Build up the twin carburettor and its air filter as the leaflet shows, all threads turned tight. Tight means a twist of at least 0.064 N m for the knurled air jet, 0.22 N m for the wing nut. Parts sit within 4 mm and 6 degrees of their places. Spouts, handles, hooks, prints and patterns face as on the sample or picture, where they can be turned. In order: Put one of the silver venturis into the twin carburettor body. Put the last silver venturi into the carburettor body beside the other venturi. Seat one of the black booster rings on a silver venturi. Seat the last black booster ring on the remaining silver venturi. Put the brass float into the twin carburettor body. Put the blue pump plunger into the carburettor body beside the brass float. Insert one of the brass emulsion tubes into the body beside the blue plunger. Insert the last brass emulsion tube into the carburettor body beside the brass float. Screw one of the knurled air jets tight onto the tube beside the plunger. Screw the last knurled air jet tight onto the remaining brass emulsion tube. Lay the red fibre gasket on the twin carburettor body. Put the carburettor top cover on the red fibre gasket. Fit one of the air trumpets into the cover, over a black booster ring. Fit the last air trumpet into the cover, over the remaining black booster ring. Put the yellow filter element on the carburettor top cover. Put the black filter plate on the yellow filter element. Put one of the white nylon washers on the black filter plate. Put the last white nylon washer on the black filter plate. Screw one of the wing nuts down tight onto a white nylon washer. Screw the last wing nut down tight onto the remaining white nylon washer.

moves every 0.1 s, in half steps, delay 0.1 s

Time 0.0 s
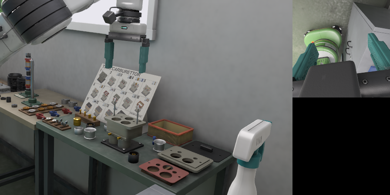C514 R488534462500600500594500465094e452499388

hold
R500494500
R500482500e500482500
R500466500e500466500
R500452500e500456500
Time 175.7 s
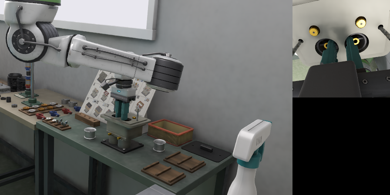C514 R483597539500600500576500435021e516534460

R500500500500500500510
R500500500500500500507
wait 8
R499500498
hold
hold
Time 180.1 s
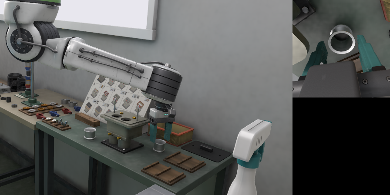C514 R524616534500600500587500549058e514541450

R498508501
hold
R500500500
hold
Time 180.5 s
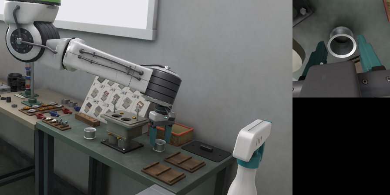C514 R524618534500600500587500549058e514542451

hold
R500498500500500500484
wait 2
R500500500
hold
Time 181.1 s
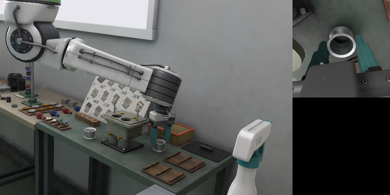C514 R524618534500600500587500549051e514542451

hold
R498484501
R497456503
R495426504
R492404507e511446503
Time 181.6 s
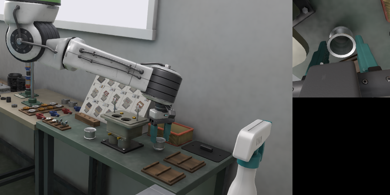C514 R524612535500600500587500549051e515538450

R487392511e511434503
R483388514e510432512
R475394520
R459404530
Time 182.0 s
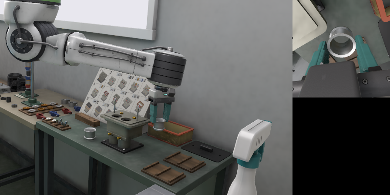C514 R521590537500600500587500549051e517524452

R436424537
R418446538e504468545
R403474533e500480546
R396502522e500498540
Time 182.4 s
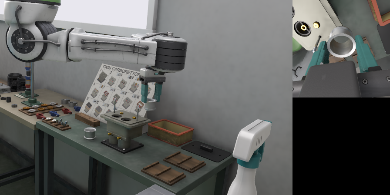C514 R509576544500600500587500549051e517518458

R393524506
R397530493
R414532485
R439536486
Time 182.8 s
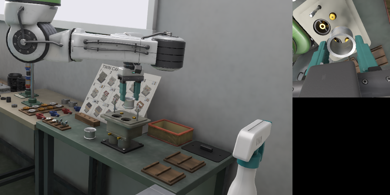C514 R487579546500600500587500549051e517520465

R463530491
R484518495
hold
hold
